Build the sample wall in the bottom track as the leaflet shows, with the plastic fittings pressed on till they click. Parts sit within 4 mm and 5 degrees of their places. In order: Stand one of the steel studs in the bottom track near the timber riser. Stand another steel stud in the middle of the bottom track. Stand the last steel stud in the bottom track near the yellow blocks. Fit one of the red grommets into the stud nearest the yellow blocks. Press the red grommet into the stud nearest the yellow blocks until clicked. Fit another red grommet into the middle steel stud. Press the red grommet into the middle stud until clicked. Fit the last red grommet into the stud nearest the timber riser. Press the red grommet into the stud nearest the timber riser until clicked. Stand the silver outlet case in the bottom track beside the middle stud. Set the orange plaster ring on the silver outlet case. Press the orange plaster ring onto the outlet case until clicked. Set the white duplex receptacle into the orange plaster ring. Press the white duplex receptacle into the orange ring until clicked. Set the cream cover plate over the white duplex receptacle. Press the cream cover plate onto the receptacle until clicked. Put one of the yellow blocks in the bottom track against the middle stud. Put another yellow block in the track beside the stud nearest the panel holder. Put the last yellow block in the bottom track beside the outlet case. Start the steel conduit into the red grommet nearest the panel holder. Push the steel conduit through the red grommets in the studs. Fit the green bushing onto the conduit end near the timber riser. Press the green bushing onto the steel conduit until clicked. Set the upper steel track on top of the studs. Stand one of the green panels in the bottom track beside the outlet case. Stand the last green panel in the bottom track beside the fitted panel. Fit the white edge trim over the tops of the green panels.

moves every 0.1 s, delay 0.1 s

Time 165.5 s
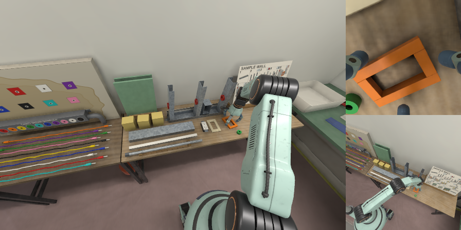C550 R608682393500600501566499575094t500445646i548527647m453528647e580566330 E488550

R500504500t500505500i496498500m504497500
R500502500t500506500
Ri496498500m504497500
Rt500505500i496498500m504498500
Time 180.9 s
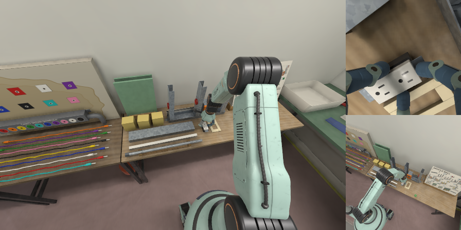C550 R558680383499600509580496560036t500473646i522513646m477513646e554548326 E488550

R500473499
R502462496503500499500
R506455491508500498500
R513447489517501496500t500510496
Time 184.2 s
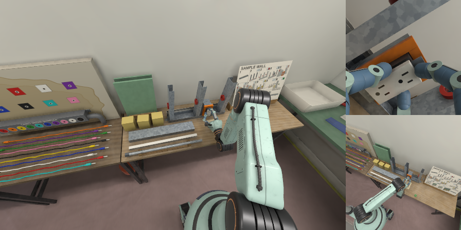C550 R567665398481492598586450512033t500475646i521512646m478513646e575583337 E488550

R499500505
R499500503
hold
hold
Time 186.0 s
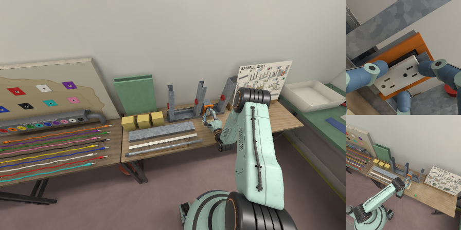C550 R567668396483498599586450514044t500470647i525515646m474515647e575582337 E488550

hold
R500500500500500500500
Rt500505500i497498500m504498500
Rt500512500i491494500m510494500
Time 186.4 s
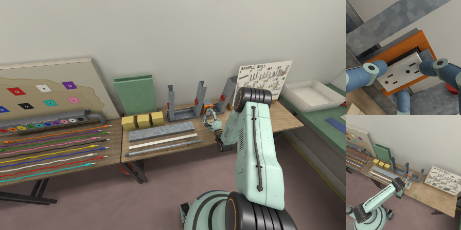C550 R567668396483499598585450515044t500470647i526515646m474515647e575582337 E488550

Rt500512500i491494500m510494500
Rt500511500i490494500m510494500
Rt500505500i496498500m505497500
Rt500503500i496498500m504498500
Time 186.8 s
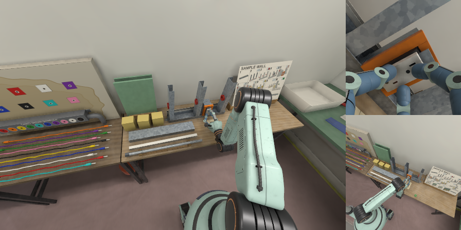C550 R567668396483499598585450515019t500484647i516509646m485509647e575582337 E488550

Rt500502499i498499499m503498498
Rt500506497i493496497m507496496
Rt500501499i499499499m502499499
Rt500504499i495497498m505497498
Rt500506498i492496496m508495496
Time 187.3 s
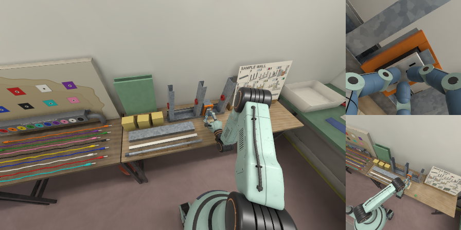C550 R567668396483499598585450515009t500488645i512506645m490506644e575582337 E488550

Rt500508496i490495494m510494494
Rt500495502i504502503m495503503
hold
R500500504
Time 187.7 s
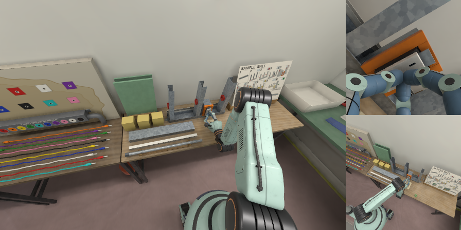C550 R567668396483499598585450515004t500489645i509505644m492504644e575582337 E488550

R499500508
R498500510
R498500511
R497500512m498500501
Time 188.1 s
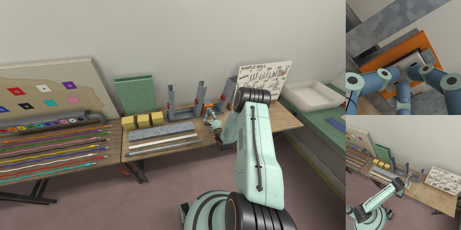C550 R567668399483499598585450514012t500487645i513507646m489508646e574582338 E488550

R497501514t500497502
R497501516
R497501518t500495503i499500500m496499502
R497502519m495499502
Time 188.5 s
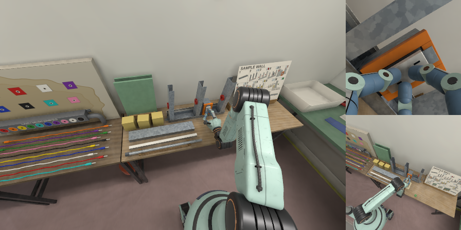C550 R566667401483499598586450515011t500488644i513508646m490509645e573581339 E488550

R497502520
Rt500500501i494497497m502496499
Rt500504498i489494494m507493496
Rt500506498i486492493m510491495
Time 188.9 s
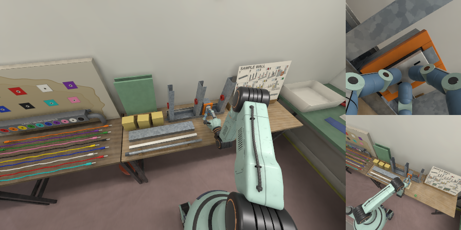C550 R566668401482500598586451515009t500489643i512507645m490508644e573581339 E488550

Rm507493496
R500500517i493496497
R501500512m504496498
R502500505
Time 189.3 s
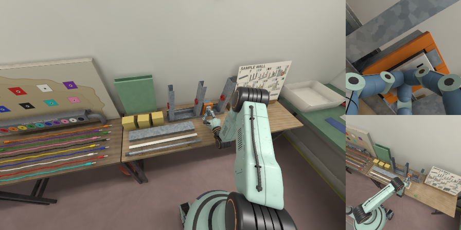C550 R566668401482500598585451516000t500493641i507504642m495505642e573581339 E488550

R503500498
R504500492
R504500482t500499500i498499498m501499499
R504499475t500492502i506504501m494503502
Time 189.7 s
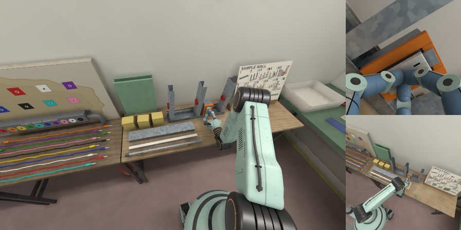C550 R567668397483499598585450515000t500492643i507503643m494504643e575582337 E488550

R505500474t500487503i512507503m488507503
R504500479t500488503i512507504m488507504
R503500487
hold
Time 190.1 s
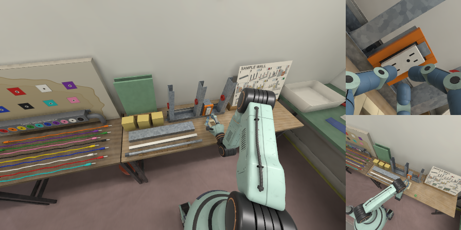C550 R568668388483499598585450515021t500481646i516509645m485509645e578582336 E488550

hold
hold
hold
R498499500493501496500t500495500i504503500m496502500
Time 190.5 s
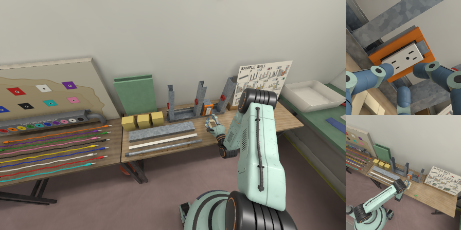C550 R569668387483499598585450515028t500478646i519511647m481511647e579582336 E488550

R496499498485501492500t500483500i514509500m485508500
R497496494477502487500t500472500i524514500m476514500
R502494490471503483500t500474500i523513500m476514500
R509492486468504482500
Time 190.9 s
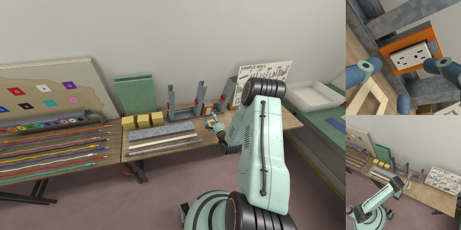C550 R568668385489533594576442529076t500453647i539523647m461523647e573560330 E488550

R515492484467505482500
R522494484465506484500
R525498483463507487500
R524504482461507493500
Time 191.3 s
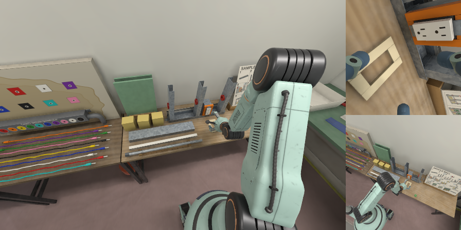C550 R577667377508574567567447552091t500446647i546527647m453527647e564536316 E488550

R521510482461508498500
R512514485462507503500
R501516489465506508500
R497514495473504510500
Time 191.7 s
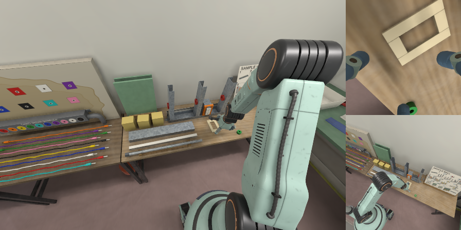C550 R582672369509597523573478565091t500446647i546527647m453527647e563534314 E488550

R497510499483502507500
R497505500491501505500
hold
hold
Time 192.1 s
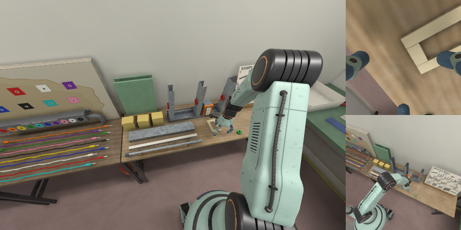C550 R581675367500600501576500565091t500446647i546527647m453527647e565541319 E488550

hold
R500509501
R500518501
R500521501
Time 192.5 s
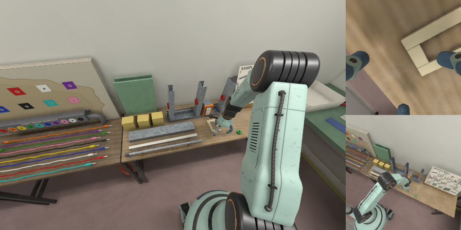C550 R581679367500600501576500565091t500446647i546527647m453527647e566543322 E488550

R500519500
R501513499
R501508497
R502503493
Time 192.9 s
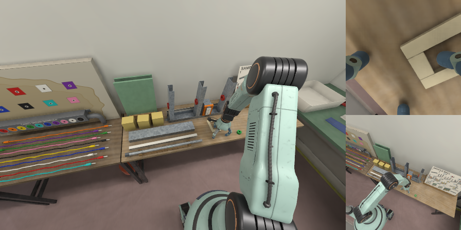C550 R581685367500600501576500565091t500446647i546527647m453527647e567547324 E488550

R503501487
R503500483
R504500482
R504500481
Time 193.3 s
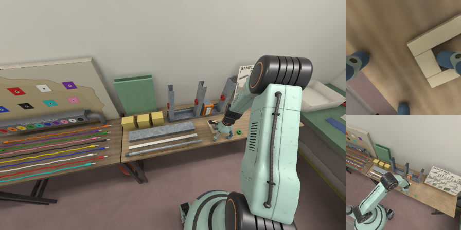C550 R582686362500600501576499565092t500446647i546527647m453527647e568546323 E488550

R504499482
R502496489
R500492498
R498484506
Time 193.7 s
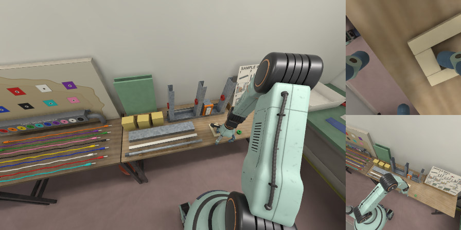C550 R583684356500600501576499565092t500446647i546527647m453527647e569543320 E488550

R498480511
R499485508
R500495503499500500500
hold
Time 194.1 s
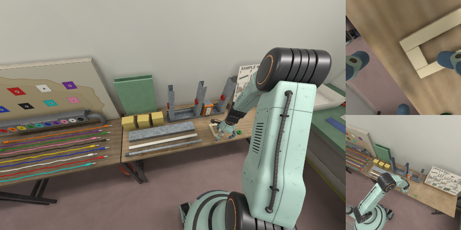C550 R583678359500600501576500565092t500446647i546527647m453527647e567540318 E488550

hold
R499494510502499499500
R498488522504499499500
R496486535504499499500
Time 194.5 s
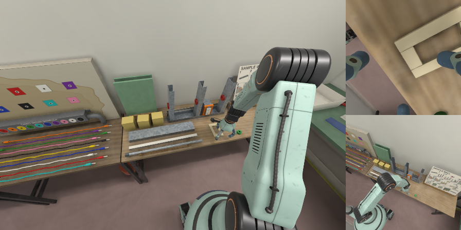C550 R582676362501600503575498566092t500446647i546527647m453527647e567539318 E488550

R493489542503499500500
R491501535499501500500
R491512521495502501500
R495511509496501501500
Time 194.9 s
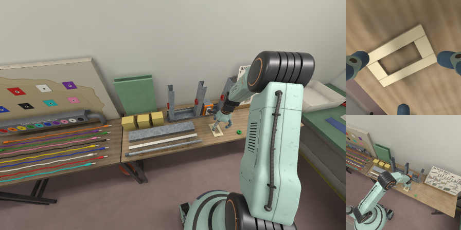C550 R579675377501600502576498565092t500446647i546527647m453527647e564545323 E488550

hold
hold
hold
R500506502500501500500
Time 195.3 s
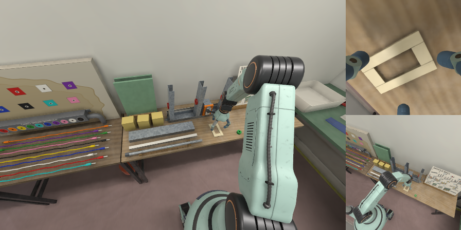C550 R579676378500600501576499565092t500446647i546527647m453527647e564546324 E488550

R500513503
R500517501
R499516500
R500513500
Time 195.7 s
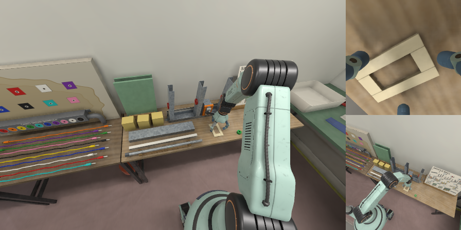C550 R579682378500600500576500564092t500446647i546527647m453527647e565550326 E488550

R500511500
R500507500
R500503500t500506500i495497500m505497500
R500502500t500502500i498499500m501499500
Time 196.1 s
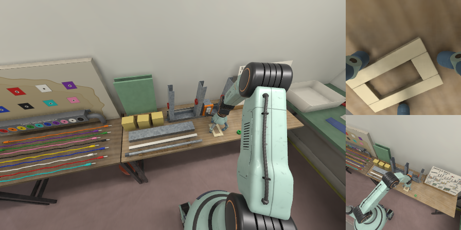C550 R579686379500600501576500564091t500446647i546527647m453527647e565553328 E488550

Rt500505500i494496500m506496500
Rt500509500i489494499m511493499
R500502500500501500500t500509500m512493499
Rt500509499i489494499m511494499
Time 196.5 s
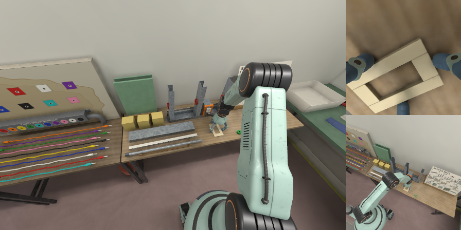C550 R579686379500600501577499564079t500453647i541523647m458524647e565553328 E488550

Rt500509498i489494498m511494498
hold
Rt500508499
Rm511493499
hold
R500501498
R502501490500499501500
R504502480
R506502470
